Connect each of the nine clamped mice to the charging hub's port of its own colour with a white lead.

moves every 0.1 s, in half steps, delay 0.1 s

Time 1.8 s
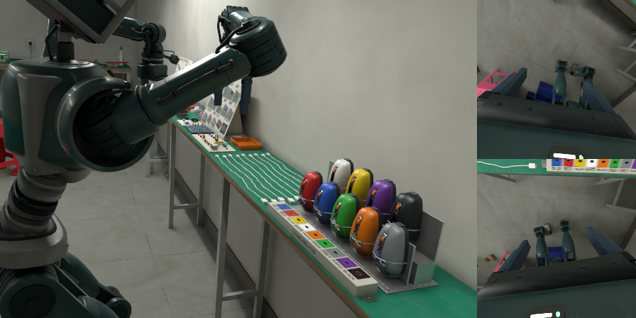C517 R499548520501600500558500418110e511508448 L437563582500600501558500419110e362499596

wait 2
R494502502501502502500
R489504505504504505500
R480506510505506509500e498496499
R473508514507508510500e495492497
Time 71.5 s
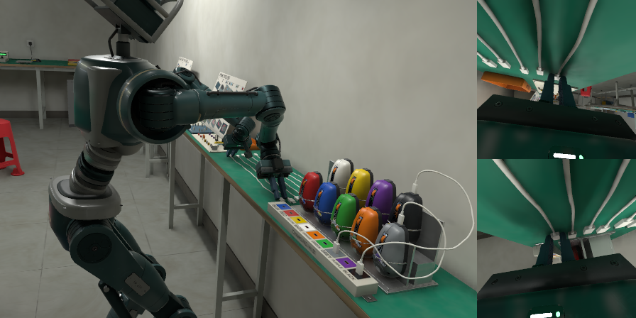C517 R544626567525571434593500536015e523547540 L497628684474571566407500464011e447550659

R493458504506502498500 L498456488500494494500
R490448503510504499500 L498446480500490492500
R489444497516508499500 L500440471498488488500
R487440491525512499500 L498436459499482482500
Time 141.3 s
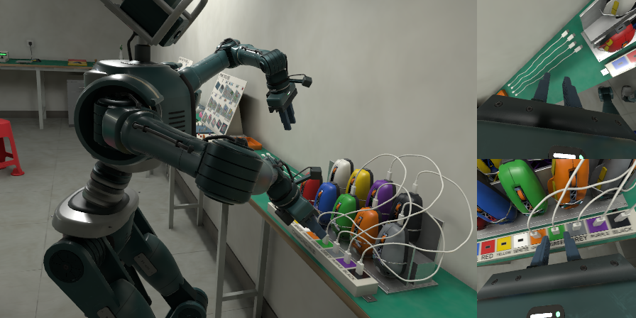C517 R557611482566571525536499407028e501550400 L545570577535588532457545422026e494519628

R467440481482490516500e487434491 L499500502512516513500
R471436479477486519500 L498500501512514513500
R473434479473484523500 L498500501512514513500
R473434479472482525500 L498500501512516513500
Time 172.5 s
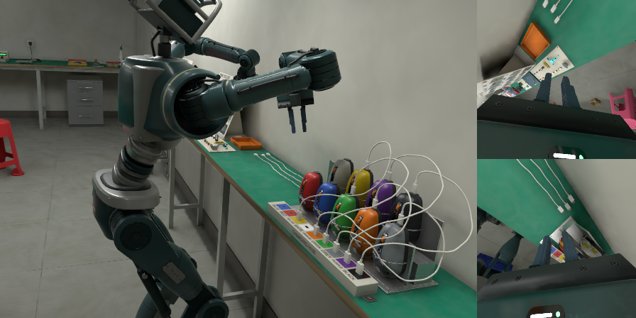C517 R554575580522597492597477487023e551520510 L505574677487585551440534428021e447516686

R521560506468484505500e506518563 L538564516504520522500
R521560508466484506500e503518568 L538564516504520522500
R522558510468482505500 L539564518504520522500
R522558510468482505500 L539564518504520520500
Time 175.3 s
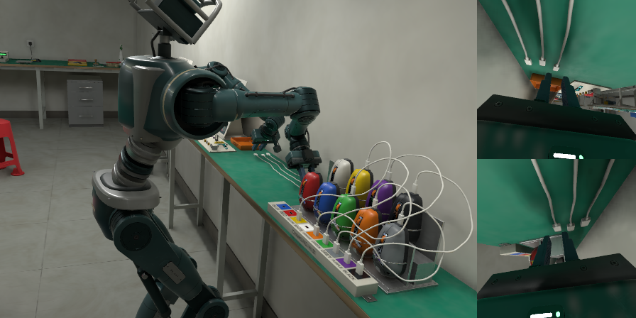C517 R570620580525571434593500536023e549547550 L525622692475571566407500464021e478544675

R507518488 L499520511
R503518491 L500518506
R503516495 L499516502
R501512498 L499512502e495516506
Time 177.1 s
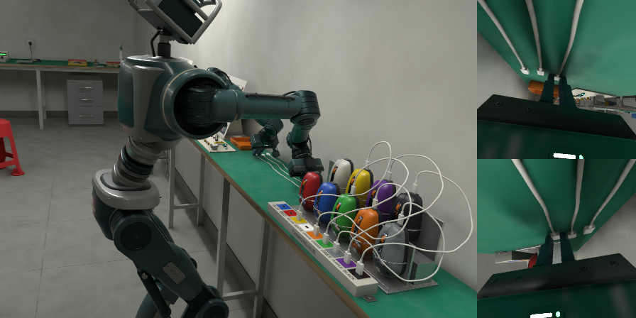C517 R571626577525571434594500535015e550550549 L525628694475571566407500464011e477549676

R493458504506504498500 L498456488498496494500
R490448503510506499500 L500446479498492492500
R489442497516510497500 L500440471498486488500
R485440492522512496500 L501438460497482482500
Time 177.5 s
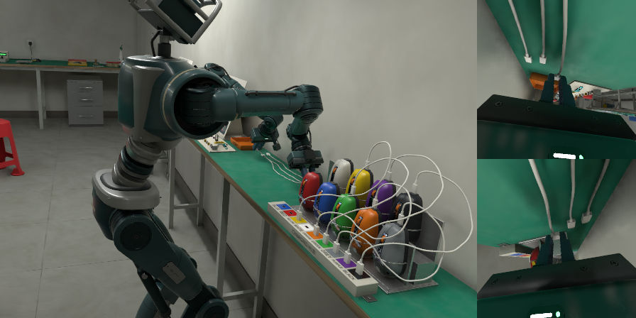C517 R570618578524573436594497533015e551544546 L525620692476572565408503462011e475544678

R483442486527516494500 L500436452495480476500
R483442484532518495500e510450428 L501434446494476473500e487462506
R482444482532518495500 L500436444494474473500e490460501
R482442482534518494500 L501436441494474473500e490466501
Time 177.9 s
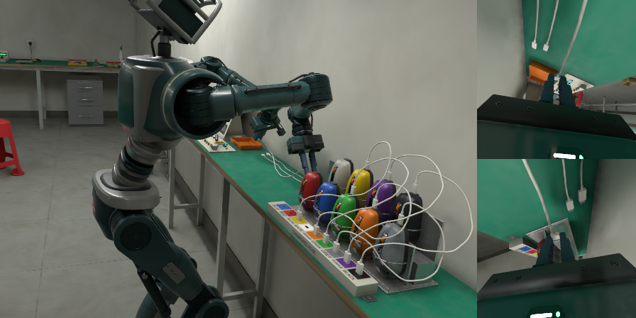C517 R567606575521583449597489522015e554535533 L525606683479578559416517449011e472537679

R482442482534518494500 L502438443494474473500e490472501
R482442482534518494500 L504436443494474473500
R483444484532518495500 L504438444494476473500e492460494
R487446483532518495500 L506440444493476471500e493452490
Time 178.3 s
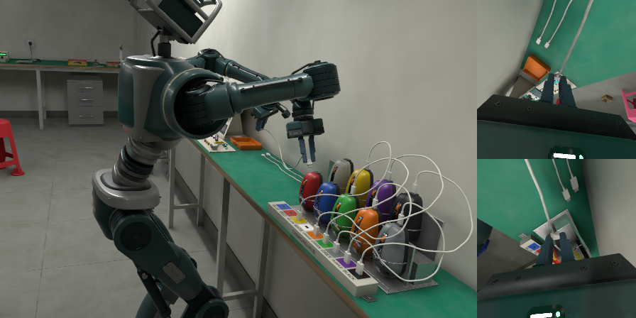C517 R563594572520593469598481506015e554527516 L526593671486584553432530434011e470531679

R489450484534518494500 L507444446493474471500e498458486
R492456486533520492500 L511450445494474473500e502470487
R495462489533520492500 L516458447494474473500e506480486
R499468490534518494500 L521464450494474473500e508482485
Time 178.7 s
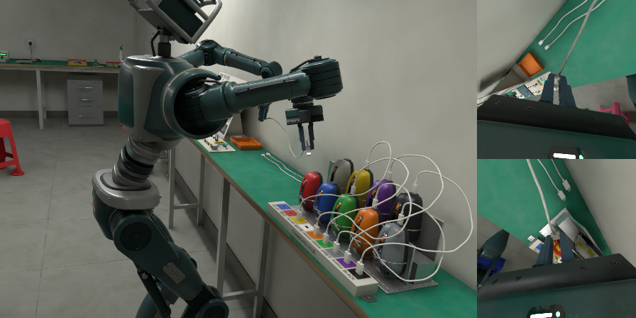C517 R560583569522597489596477487015e551524500 L528581659495588548452540422011e470522676

R501468489534518494500 L523466449493476471500
R503468489534518494500 L522464448493476471500
R503470491534518494500 L523466449493476471500
R502470491534518494500 L523466449493474471500
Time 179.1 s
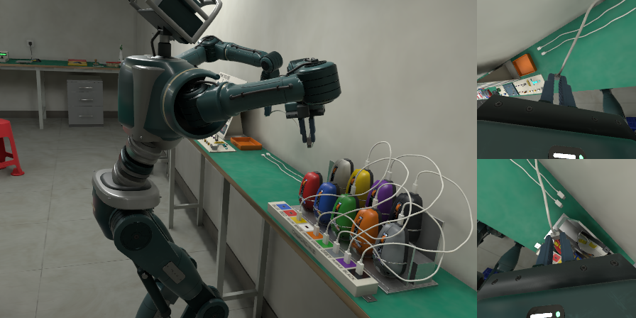C517 R560576566526596510593478469015e547526486 L532573649505590544476544413011e472519673

R501470489533518492500 L523466451494474473500
R501472489529516493500 L518468457495478475500
R502474491525514495500 L516472464495482476500
R503482495518508497500 L511482474497488484500
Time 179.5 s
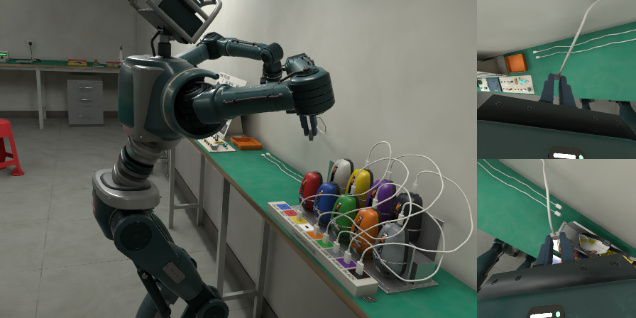C517 R561570564532591526588482455015e541530474 L536567640514590542498543410011e475516669

R501488498512506498500 L508488483497492490500
R501496498 L505494490498496494500
L501498498499498498500
hold
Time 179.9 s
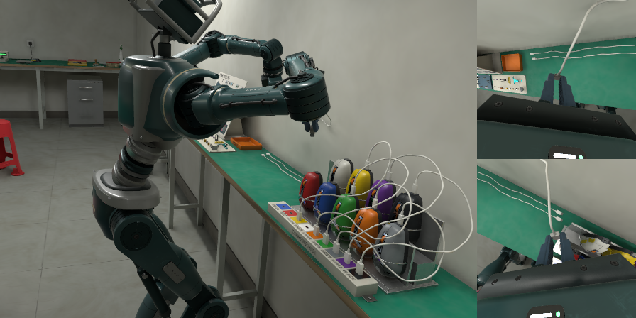C517 R561567563535587535584487448015e539531470 L539563635520589542511540409011e476514667

R500500500500500500500
B500499499
R500500500 B498496494
B494491483
B490484470
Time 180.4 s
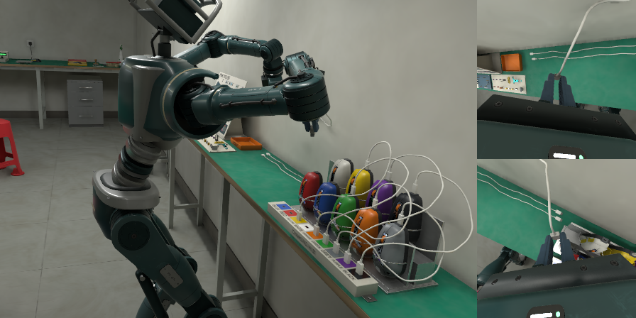C517 R561567562536587535584487447015e538531469 L539563634520589542511540409011e476514666

R499500496502500499500 B486478459
B483472449
B480468441
L499498498 B478466437
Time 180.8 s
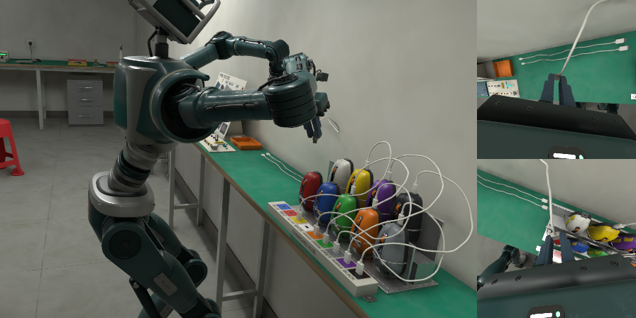C517 R559567539539587531578487438015e526532449 L546564613525589539500540408011e487514651

B478466436
B478466435
B479468438
B480470444
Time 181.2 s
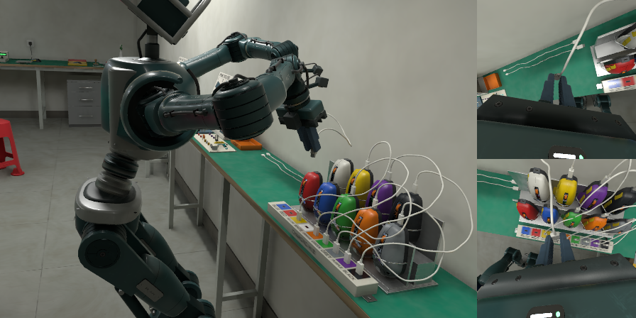C517 R551567501544586524565487425015e502532418 L551563576532588534484541410011e501514625

B484475453
B488480463
B492487475
B496493487
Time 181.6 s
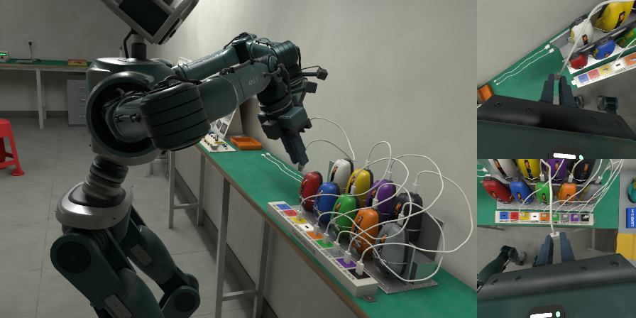C517 R540567473547586517554487417015e480532398 L551563547536588530471541413011e508514603

hold
hold
hold
hold
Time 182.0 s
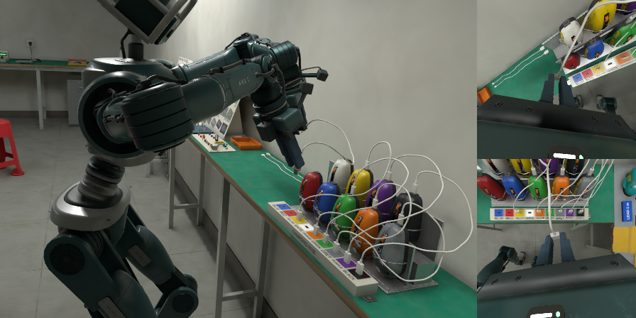C517 R538567469548586516552487416015e476532396 L551563543537589528469540414011e508514599

hold
hold
R502502499 L503502497498498499500
R505506494502502499500 L505506490496494495500
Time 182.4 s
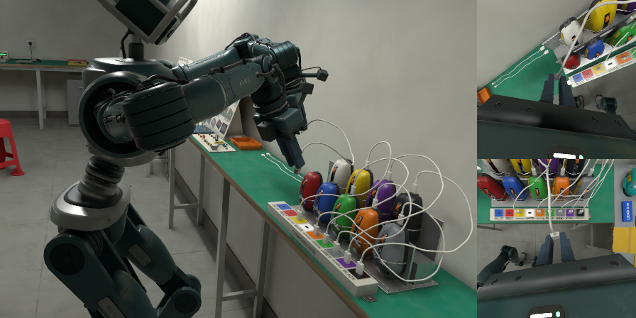C517 R538567469548586516552487416015e476532396 L550563543537589528469540414011e508514599

R508512491503502497500 L511512482493488490500
R511516488507504494500 L518516476489484484500
R512518486507504494500 L522520468484480482500
R516520483508506493500 L525522465483478478500
